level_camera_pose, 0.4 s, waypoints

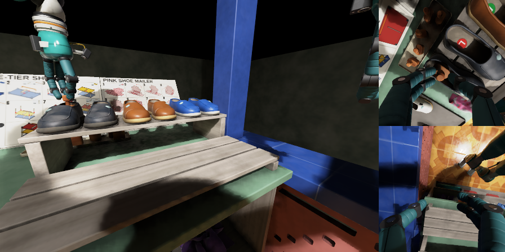R 252 0 187, -1 100 0, -74 -1 -68, 59, tips 0 -39 146, 12 37 147, -12 37 147. L -346 12 392, -3 100 3, 88 5 -46, 23, tips 0 20 146, 12 -19 146, -12 -20 147. Base. Head 0 15. Camera 204, 0 26 97, 100 0 0
R563500297499600500426499432059t500500500i500500500m500500500 L413503348497600503588505454023t500500500i500500500m500500500 B500500500 E500500

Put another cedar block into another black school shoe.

Ri500501500 L413499348497600503588505454025t500502500i500499500m500499500
